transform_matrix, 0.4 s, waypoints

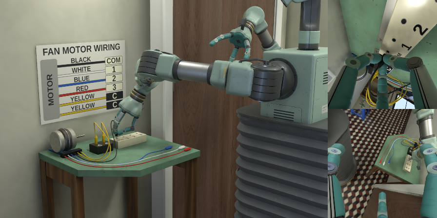R 391 -70 353, -6 77 -63, 100 4 -5, 142, tips 0 -82 147, 71 41 147, -71 41 147. L 680 255 63, 33 40 -86, -56 -65 -51, 5, tips 0 10 144, 9 -5 144, -9 -5 144. Base. Camera -655 1325 534, 69 -69 -22, -71 -71 0
right matrix: 0.015 0.998 -0.058 0.391 0.635 0.036 0.772 -0.070 0.773 -0.049 -0.633 0.353; gripper: 0.142; thumb: 0.000 -0.082 0.147; index: 0.071 0.041 0.147; middle: -0.071 0.041 0.147
left matrix: 0.760 -0.562 0.327 0.680 -0.650 -0.647 0.398 0.255 -0.012 -0.515 -0.857 0.063; gripper: 0.005; thumb: 0.000 0.010 0.144; index: 0.009 -0.005 0.144; middle: -0.009 -0.005 0.144
base: 0.000 0.000 0.000

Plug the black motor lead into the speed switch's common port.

right matrix: 0.015 0.998 -0.058 0.391 0.634 0.036 0.772 -0.071 0.773 -0.048 -0.633 0.354
left matrix: 0.760 -0.561 0.327 0.679 -0.650 -0.648 0.398 0.256 -0.011 -0.515 -0.857 0.051; gripper: 0.027; thumb: 0.000 -0.007 0.133; index: -0.027 0.010 0.112; middle: 0.027 0.010 0.112
